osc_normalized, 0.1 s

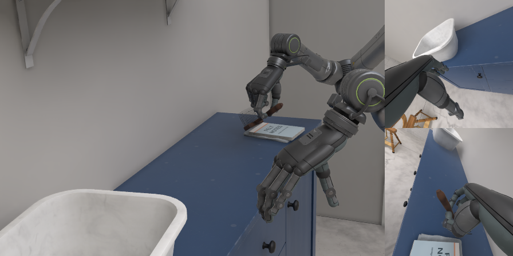R 555 -368 99, 0 0 -100, 86 51 0, 0, tips 22 47 127, 25 73 129, 7 54 75, -12 51 67, -26 50 60. L 707 327 146, 0 0 -100, -100 0 0, 114, tips 18 13 147, 25 -124 148, 5 -124 149, -15 -125 145, -33 -123 122. Camera 1033 1193 608, -14 -94 -31, -98 17 -6

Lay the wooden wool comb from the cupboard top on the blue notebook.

[-0.065, -0.099, 0.002, 0.003, 0.005, 0.041, 1.00, 0.000, 0.000, 0.000, 0.000, 0.000, 0.000, 0.000, 0.000, 0.000, 0.000, 0.000, 0.000, 0.000, 0.000, 0.000, 0.000, -0.003, 0.001, 0.000, 0.000, 0.000, -1.00, 0.000, 0.000, 0.000, 0.000, 0.000, 0.000, 0.000, 0.000, 0.000, 0.000, 0.000, 0.000, 0.000, 0.000, 0.000]
